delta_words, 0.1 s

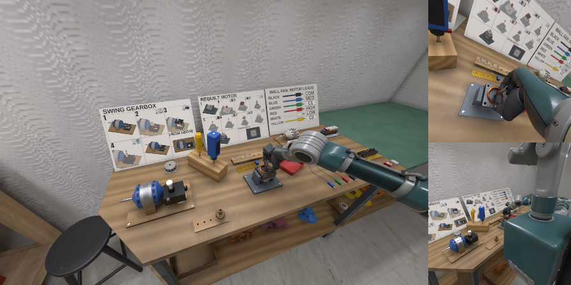R 216 430 417, -11 99 3, -7 -4 100, 2, tips 18 34 106, 18 58 108, 6 44 66, -10 41 59, -22 40 54. Base. Head -9 36. Camera 1363, 0 59 81, 100 0 0

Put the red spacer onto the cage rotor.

R down 11 tipaway 0 close 2t500501499i500497499m500500500r500500500l500500500 B500500500
